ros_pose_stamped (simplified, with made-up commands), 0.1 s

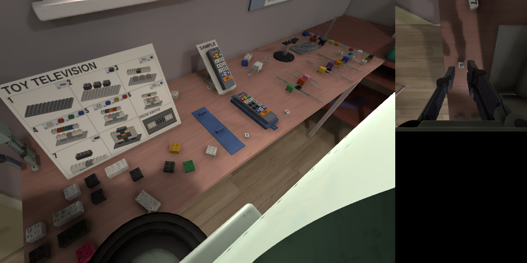R 722 236 58, 0 0 -100, -2 -100 0, 24. Base. Camera 218 -44 497, 51 -37 -78, -58 -81 0
pose: {position: {x: 0.7215, y: 0.2355, z: 0.0580}, orientation: {x: 1.000, y: -0.008, z: 0.000, w: 0.000}}
gripper: {position: 0.0240}
base: {forward: 0.0000, left: 0.0000, turn_left: 0.000}

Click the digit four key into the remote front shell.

pose: {position: {x: 0.7215, y: 0.2355, z: 0.0540}, orientation: {x: 1.000, y: -0.007, z: 0.001, w: 0.001}}
base: {forward: 0.0000, left: -0.0001, turn_left: 0.000}
